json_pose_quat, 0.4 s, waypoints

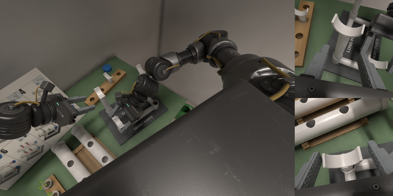R 351 -42 116, -6 75 -66, 100 9 1, 78. L 441 24 217, 20 -76 -62, -97 -26 0, 48. Base. Head -33 59. Camera 108 -37 662, 44 -28 -85, -54 -84 0
{"right": {"position": [0.351, -0.042, 0.116], "rotation": [0.302, -0.611, -0.675, -0.283], "gripper": 0.078}, "left": {"position": [0.441, 0.024, 0.217], "rotation": [0.264, 0.715, -0.548, 0.344], "gripper": 0.048}, "base": [0.000, 0.000, 0.000], "head": [-0.571, 1.024]}

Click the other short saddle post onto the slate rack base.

{"right": {"position": [0.352, -0.049, 0.124], "rotation": [0.303, -0.610, -0.676, -0.282]}, "left": {"position": [0.449, 0.025, 0.210], "rotation": [0.263, 0.718, -0.544, 0.345], "gripper": 0.078}}
